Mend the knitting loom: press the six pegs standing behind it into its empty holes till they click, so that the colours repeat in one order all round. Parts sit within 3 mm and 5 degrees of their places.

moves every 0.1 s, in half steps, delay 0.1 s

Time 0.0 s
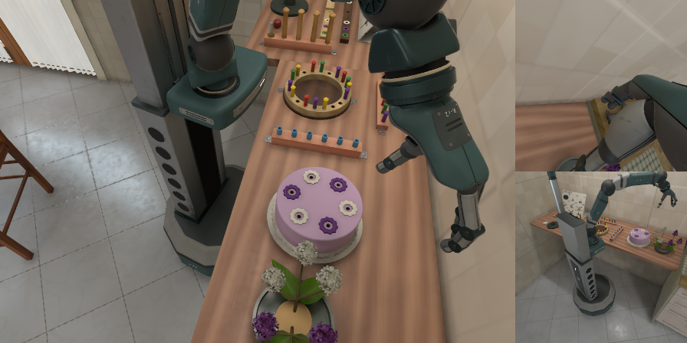C553 R549586300500600500548500412096t515488623i521606624m504606625e489543401

hold
B497500500
B488500500
B476500500
B464500500
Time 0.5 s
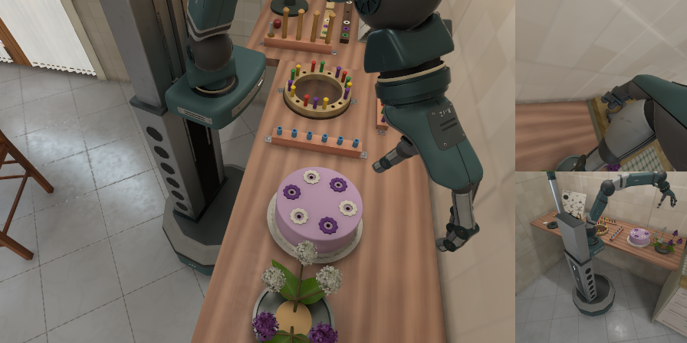C553 R547586301500600500548500412096t515488623i521606624m504606625e488543402

B453500500
B445500500
B438500499
B434500499
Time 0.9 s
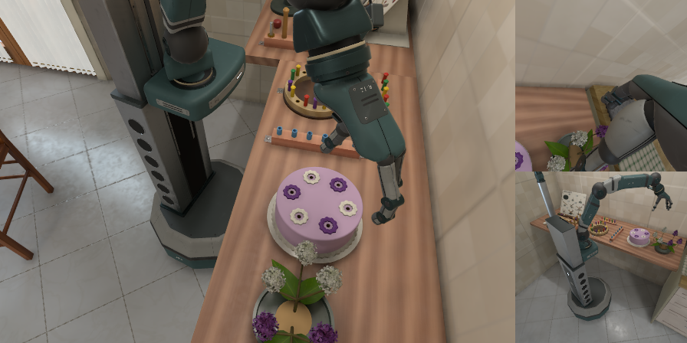C553 R525586312500600500548500412096t515488623i521606624m504606625e466543413

B432500499
B433500500
B435500500
B441500500
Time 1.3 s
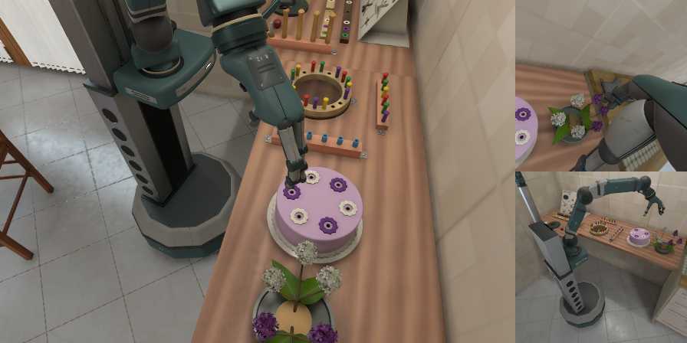C553 R503586323500600500548500412096t515488623i521606624m504606625e447543423

B449500500
B458500500
B468500500
B480500500
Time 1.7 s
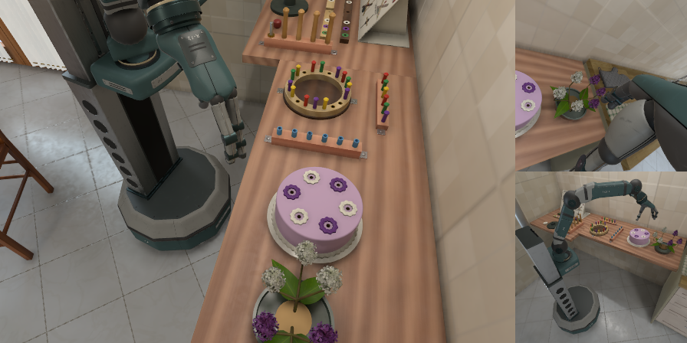C553 R485585333500600500548500412096t515488623i521606624m504606625e427543433

hold
hold
R504502501t500501500i500499500m500499500 B500500500
R508504510500498500500t500512501i500488501m500488500
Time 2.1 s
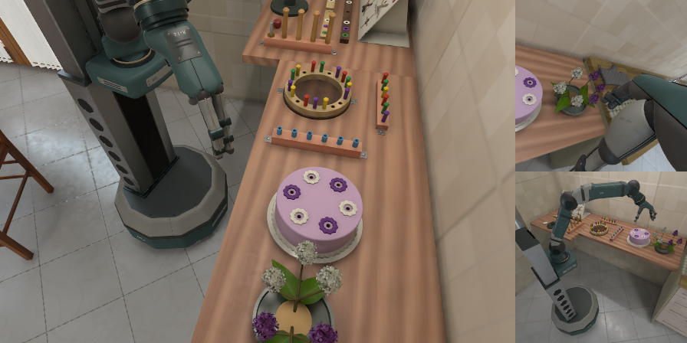C553 R482586334500600500548500412096t515488623i521605624m504606625e422543435

R518508524498494500500t500511501i500486501
R540518546496488499500t500514501i500487500m500488500
R557528565494482499500t500513500i500488500m500488500
R565530579492480497500t500512500i500488500m500488500
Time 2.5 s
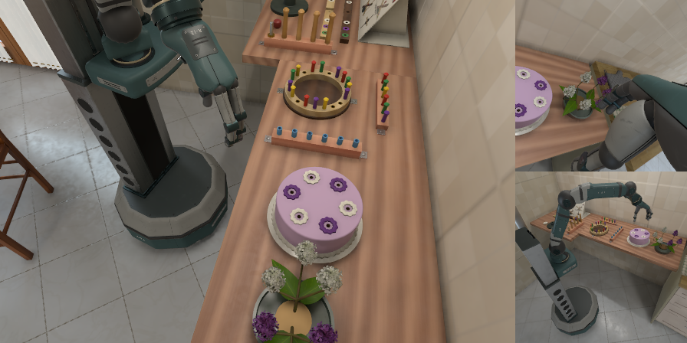C553 R489589343501600497555498416070t515504625i521588625m504591625e422541441

R568532582491478496500t500512500i500488500m500488500
R572536582491476496500t500511500i500488500m500488500
R572534584489476494500t500510500i500488500m500488500
R572534584491476494500t500509500i500489500m500488500
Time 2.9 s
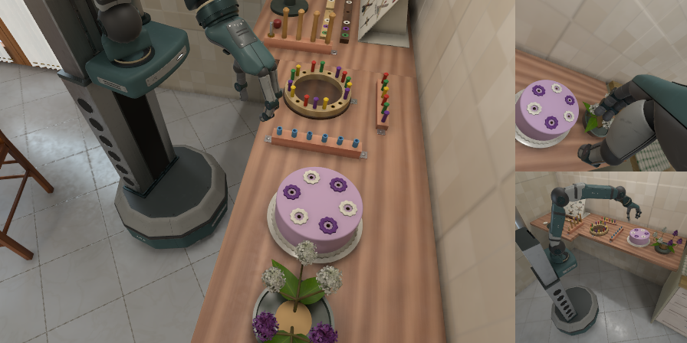C553 R503597359505599490568490427040t515518625i521572625m504575625e421538449

R572534584491476494500t500510500i500495500m500495500
R574536585491476494500t500503500i500497500m500495500
R572534586491476492500t500504500m500496500
R570534586491476492500t500503499i500496499m500498499
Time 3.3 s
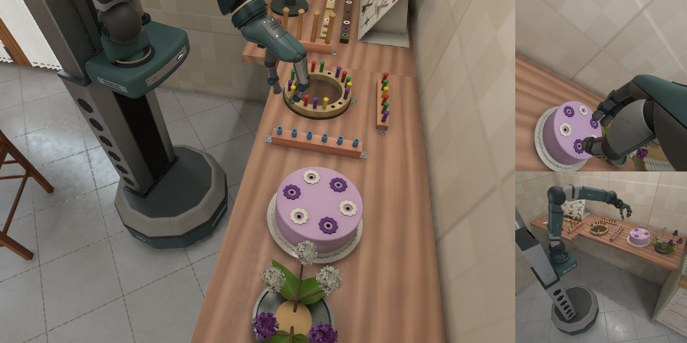C553 R518604376511598485579482441026t515525625i521566625m504567626e421537454

R572534584491476492500t501514496i500490497m500495498
R572536584491476492500t500505499i500497499m500498499
R572536584493476493500t501510497i500495498m500496499
R572534584493478493500t499494502i500506502m500502501
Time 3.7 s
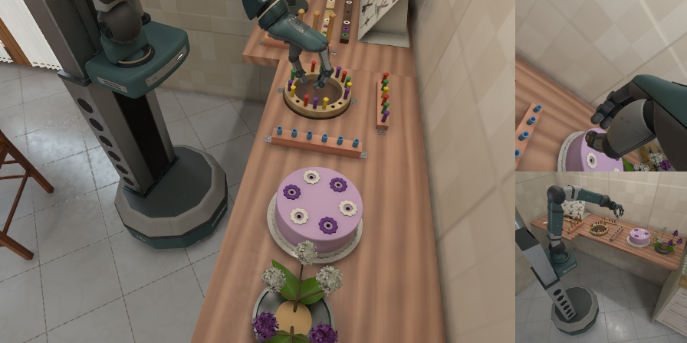C553 R532611393519596481586474457012t516534622i521560624m504563624e425538456

R572534584494478491500
R570536584492478490500
R570534584492478490500t500497501
R570536584494478491500
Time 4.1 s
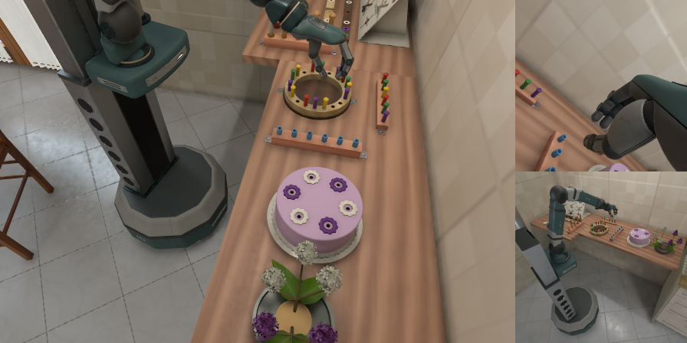C553 R547618409528594479590467473022t515529624i521565625m504565625e432540457

R570536584494478491500
R570536584494480491500
R570534584494480489500
R570534584494480489500
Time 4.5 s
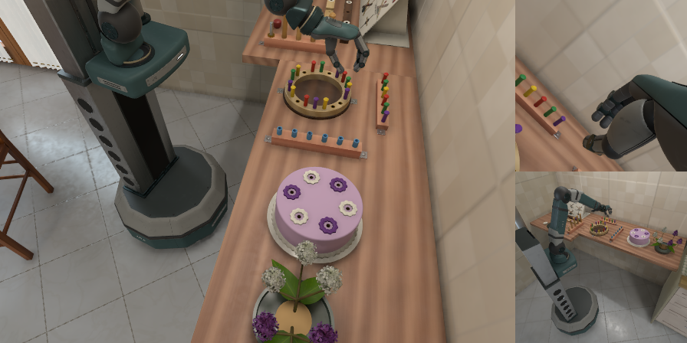C553 R560624424536591479591461486022t515528625i521565625m504566625e440543457

R568536584494480489500
R568534584496482491500
R570534584497484493500
R570536582499484496500
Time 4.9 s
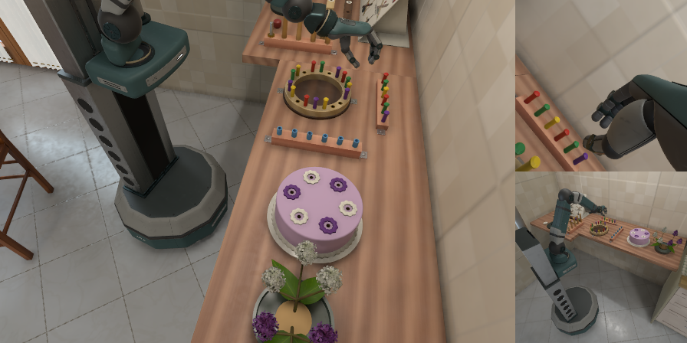C553 R574632441544588480589455500022t515528625i521565625m504566625e451549460

R571538580498486498500
R570546572500488498500
R570554560500490498500
R560558537
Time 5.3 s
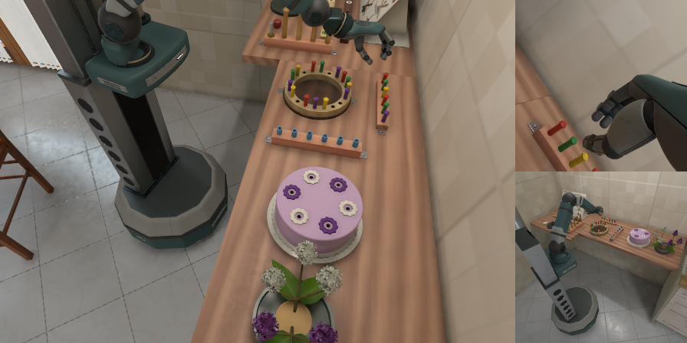C553 R589640456547587484588454509022t515528625i521565625m504566625e463559464

R545554518
R528540505
R514526499500500500500
R507512497
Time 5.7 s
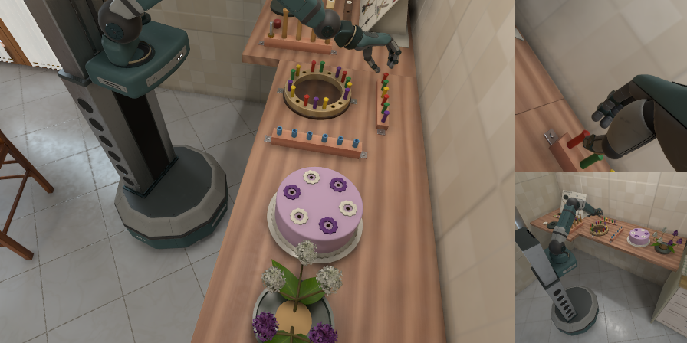C553 R598650460547587485588454511022t515528625i521565625m504566625e473570465

hold
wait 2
R502506498
R504512499
R507520497
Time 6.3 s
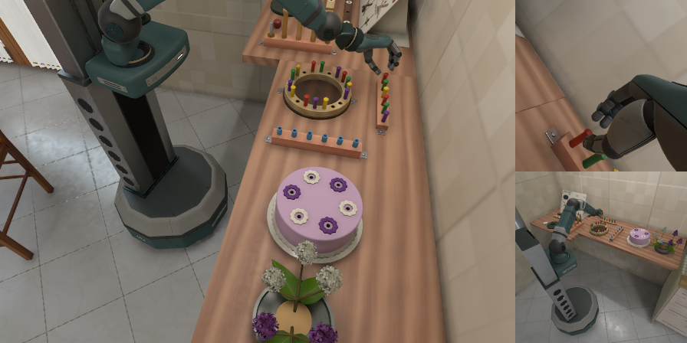C553 R599652460547587485588454511022t515528625i521565625m504566625e474572465

R509520496
R507516495
R507510497
hold
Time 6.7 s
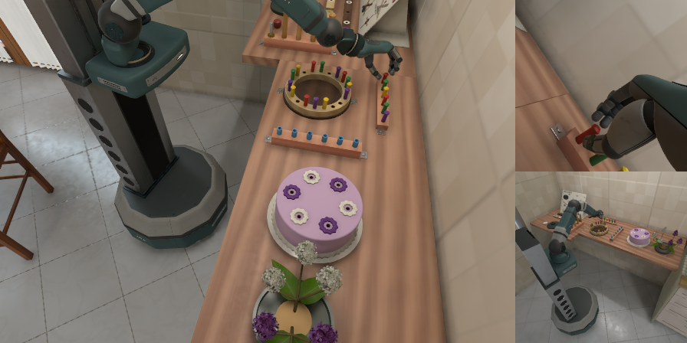C553 R600656459547587485588454510022t515528625i521565625m504566625e476575465

R500502500
hold
hold
Rt500506500i500495500m500496500
hold
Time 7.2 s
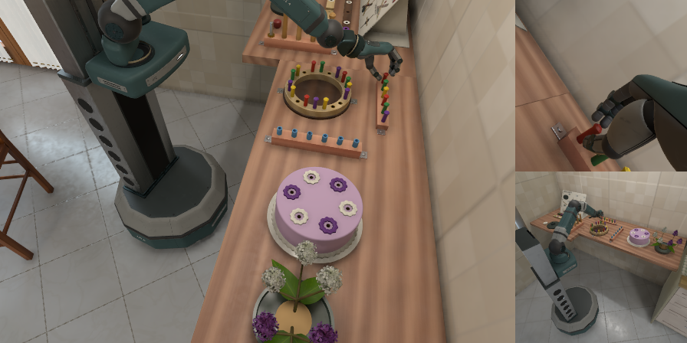C553 R601656459547587485588454510022t515528625i521565626m504566625e476575465

Rt500506500i500494500m500495500
Rt500505500i500494500m500495500
Rt500505500i500494500m500495500
Rt500500499i500499499m500498500
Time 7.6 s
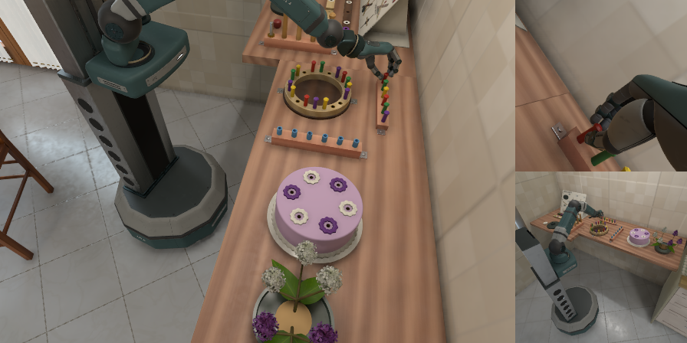C553 R601656459547587485588454510010t515534625i521559626m504560625e476575465

R500502500t501506498i500496498
Rt501511496i499494497m500499498
Rt501514495i499492497m500497498
Rt501513496
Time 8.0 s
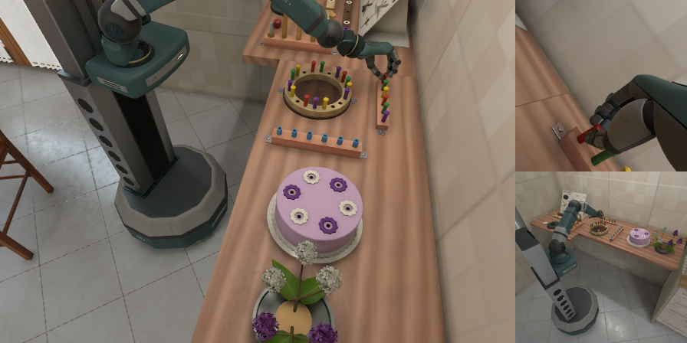C553 R601656459547587485588454510009t515535624i521558625m504559625e477575465

R500498500
R500488500
R500474500
R496452499
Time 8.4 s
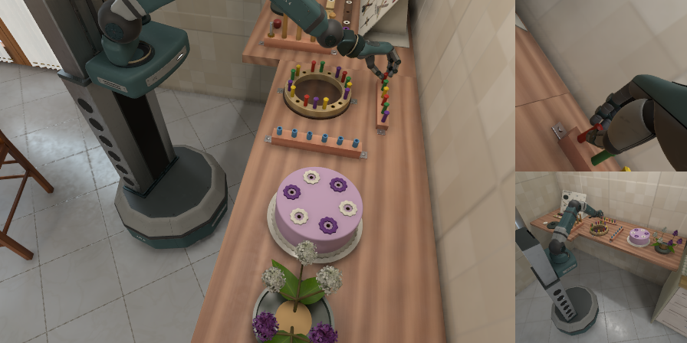C553 R600656459547587485588454510008t514536624i521558625m504560625e476575465

R488434498
R458434496500502500500t501509497m500496498
R428444495t501505499i500497500m500497499
R408462493500502500500t501506498i500496499
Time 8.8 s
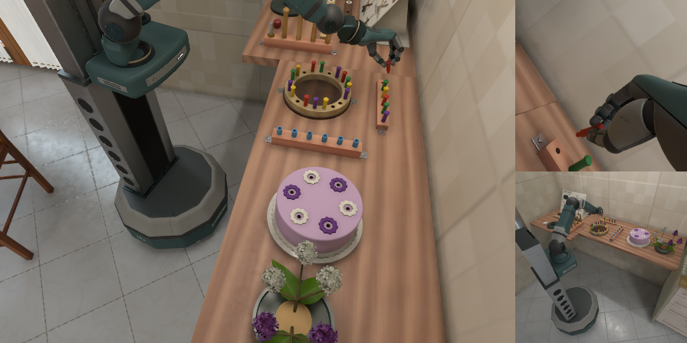C553 R597644459547587485588454510004t515538624i521556625m504559625e471567465

R400478492500502502500t501507498m501497499
R396488491499502504500t501509497i500494498
R394492493499502506500m501496498
R394496493501502506500t501510497
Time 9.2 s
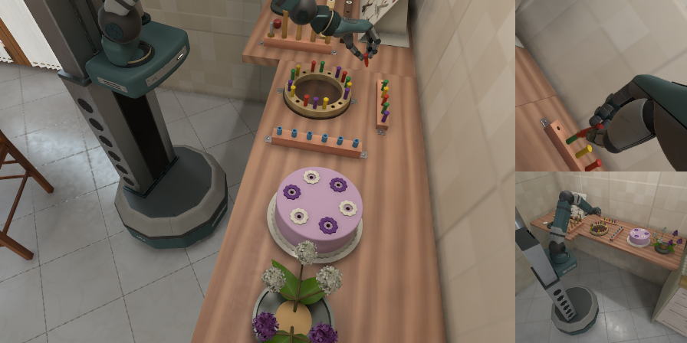C553 R574638457547587484588454509005t515538624i521555625m504559625e452550465

R394500491501504506500
R394500489501504506500i499495498
R394500491499504506500
R394500491499504506500
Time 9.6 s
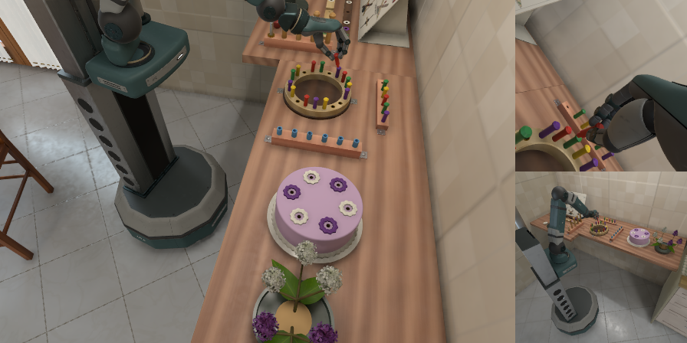C553 R552637455543589483590457507004t515538624i521555625m505559624e437541465

R396502491499504506500
R400512492499504506500
R410524492499504504500
R442540495
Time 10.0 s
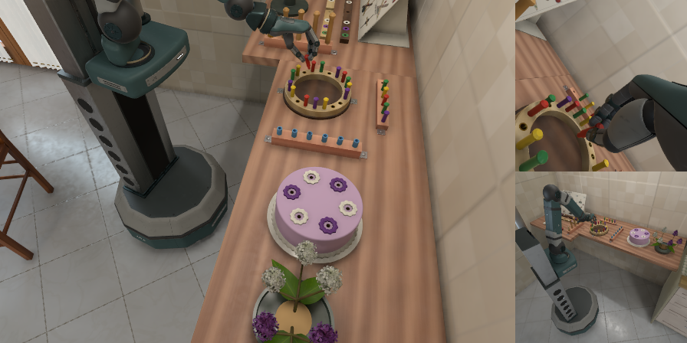C553 R531639454540590482591460505004t515538624i521555625m505559624e424536466

R476550498
R496546497t500506498i500497499m500497499
R500530498
hold
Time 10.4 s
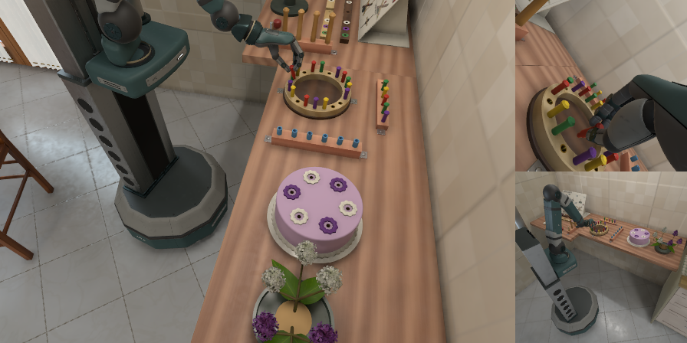C553 R526648453540590481592460504004t515538624i521555625m504559624e430538465

R498504500
hold
hold
R502500500501500506500
R504500501499498514500
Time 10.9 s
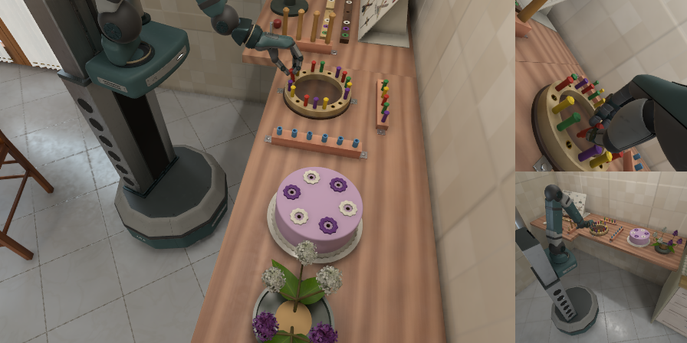C553 R525649453539590481592461504005t515537624i522555625m504559625e430538465

R506500499500498522500
R506500499499496526500
R506500501499496530500
R506500501499494528500
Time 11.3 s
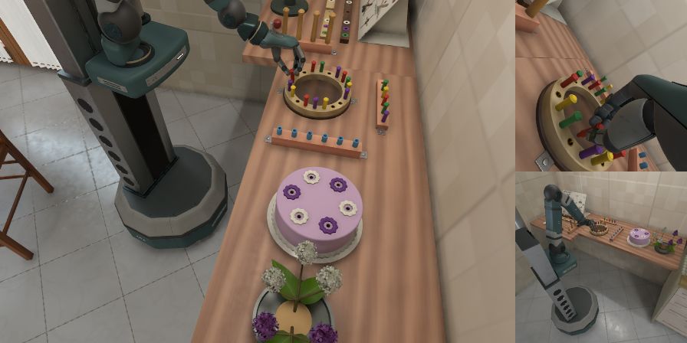C553 R526649453524595481597476506005t515537624i522555625m504559625e429538465

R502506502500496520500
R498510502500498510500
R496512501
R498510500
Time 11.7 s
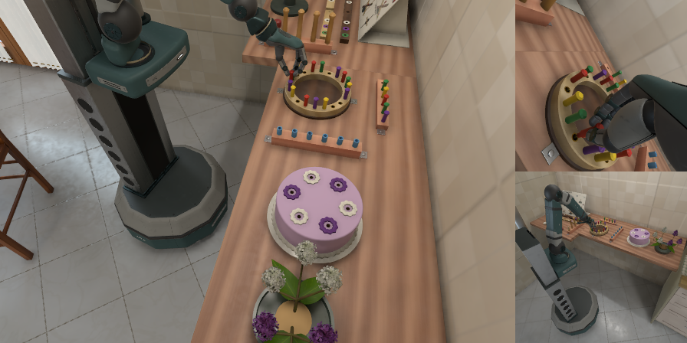C553 R526651454513597482599489509005t515537624i522555625m504559625e430538465

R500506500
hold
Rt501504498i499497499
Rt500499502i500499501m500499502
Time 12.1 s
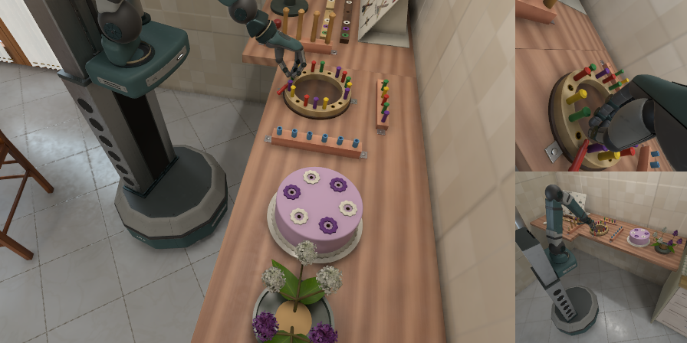C553 R525652454513597482599489509000t515542623i521553624m505556624e431539465

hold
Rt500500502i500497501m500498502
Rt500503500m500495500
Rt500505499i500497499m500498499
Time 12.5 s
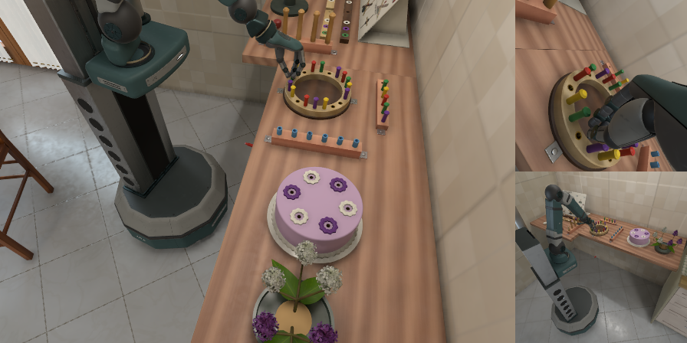C553 R525652454513597482599489509000t515541625i521553626m505554626e431539465

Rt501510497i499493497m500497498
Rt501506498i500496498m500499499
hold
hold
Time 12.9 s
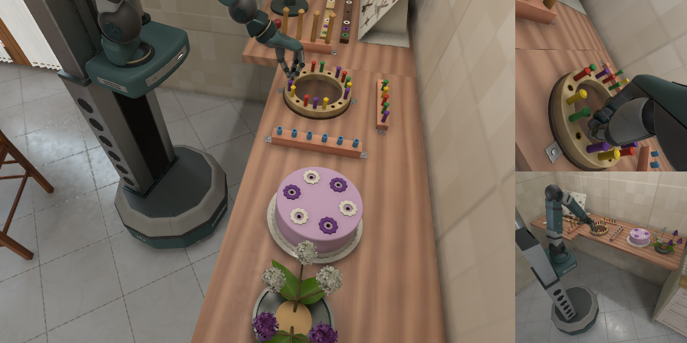C553 R525652454513597482599488509000t515543624i521552626m504552625e431539465

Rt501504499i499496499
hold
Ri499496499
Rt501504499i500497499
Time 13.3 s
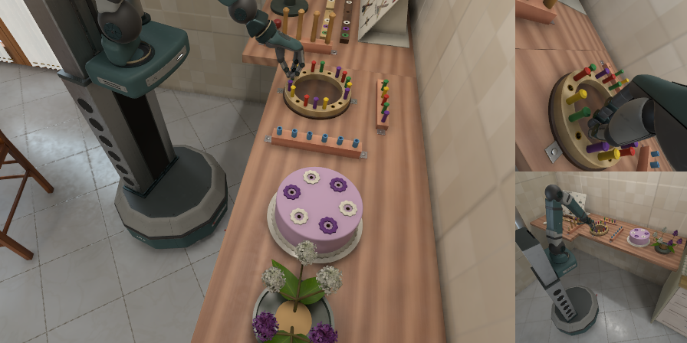C553 R525652454513597482599488509000t515543624i521552626m504552625e431539465

R500492500t500498500i500502500m500505501
R498480498t500487500i501515501m499513501
R497462493500502500500t500479500i501519500m500515500
R496450489t501482500i500517500m500515500
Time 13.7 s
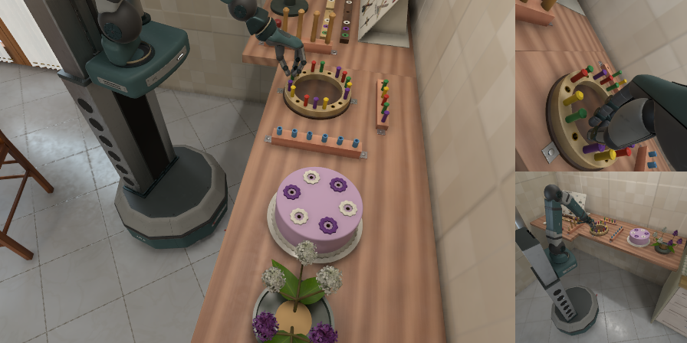C553 R525648453513597481599488508016t515532625i522564627m504563625e428538466

R495452485500504500500i499508499
R495462485500504500500
R496476487t500499500
R498484491500502500500
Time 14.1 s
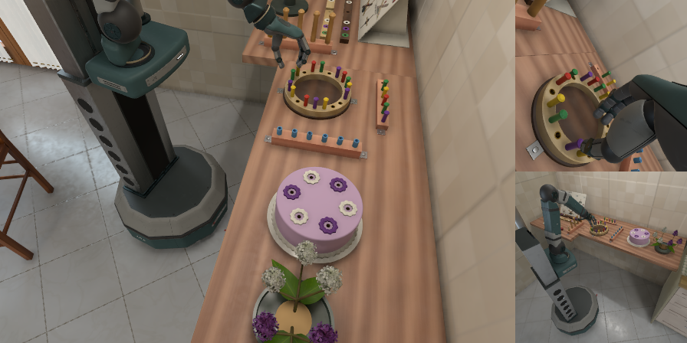C553 R524639450513597481599488506035t515522625i521571626m504572625e421536466

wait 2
R500500498
hold
R502500498t500506500i500494500m500495500
R514502501
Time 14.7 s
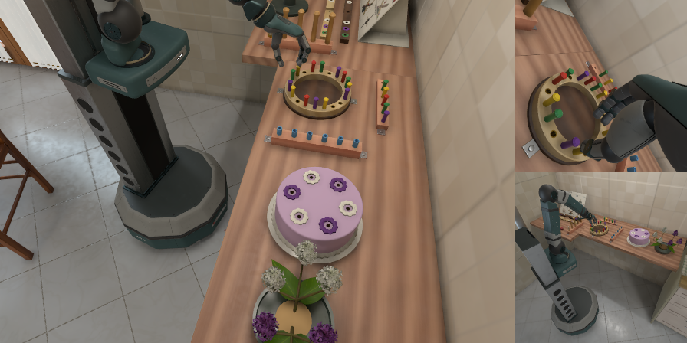C553 R524639450512597481599488505035t515522625i521572626m504572625e421536466

R531504499503502496500t500505500m500495500
R561510499506506489500t500504499i500497499m500499499
R588512498511510482500t500507498i500495499m500498499
R604514499514512478500t500501500i501500500m500499500
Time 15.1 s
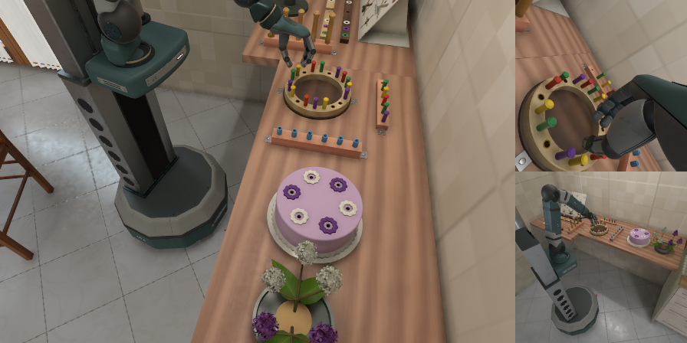C553 R533640450517597484599483502022t515529624i521565625m504567625e431538465

R610514498516514477500t500498501i500501501
R610514498517514475500
R610516498517512475500i500501500
R610516498517512475500
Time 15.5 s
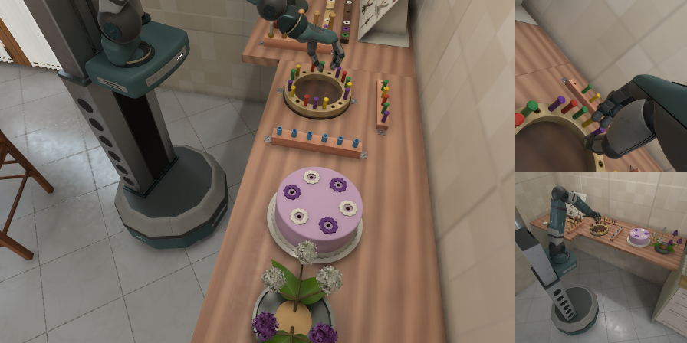C553 R557643450531595493594469490022t515528625i521565626m504566625e448547462

R610516498519512475500
R608516497519510475500
R606520497519510475500
R598526498511506482500
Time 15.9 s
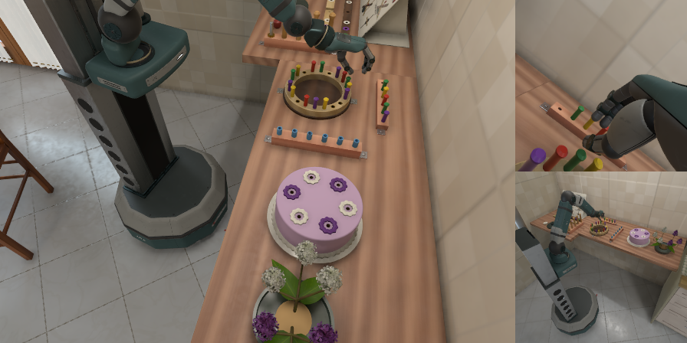C553 R580646450546589502587456478022t515528625i521565625m504566625e464559461

R586532499506502491500
R563536501
R542538502
R524530502
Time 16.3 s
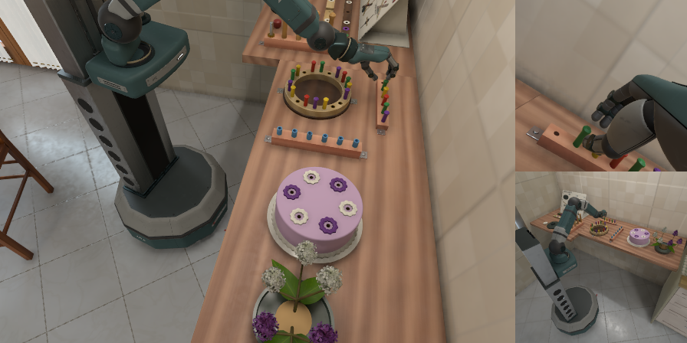C553 R595652450550586505584452474022t515528625i521565625m504566625e472570460

R512518502
R504508501
hold
R500500498500500500500
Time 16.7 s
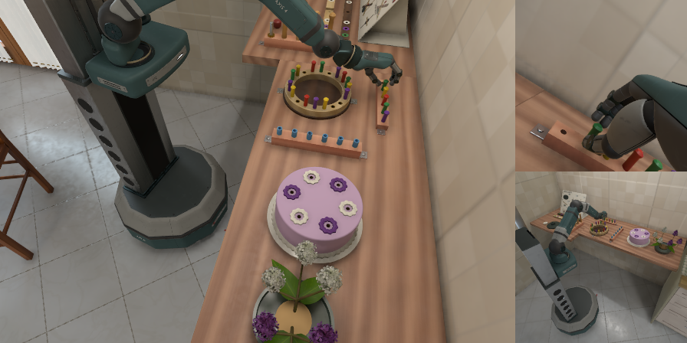C553 R599656450551586505584452474022t515528625i521565625m504566625e476575460

hold
R500500500t500506500i500495500m500495500
R502498500
Rt500506500i500495500m500495500
Rt500506500i500495500m500495500
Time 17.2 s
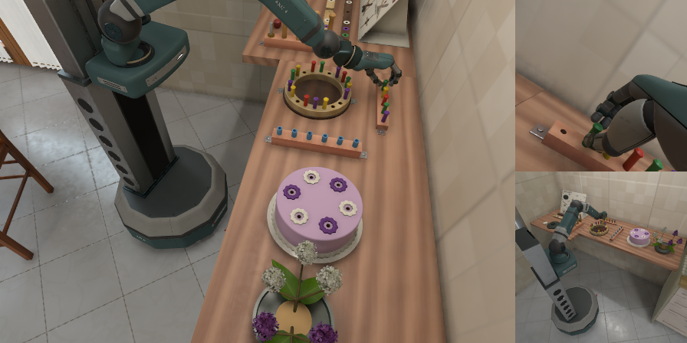C553 R599656450551586505584452474014t515533625i521561625m504561625e476575460

R500498500t500506500i500495500m500495500
R500490500t500501500i500499500m500495500
R500476500t500506498i499497499m500499499
R498454500t501511496i499494498
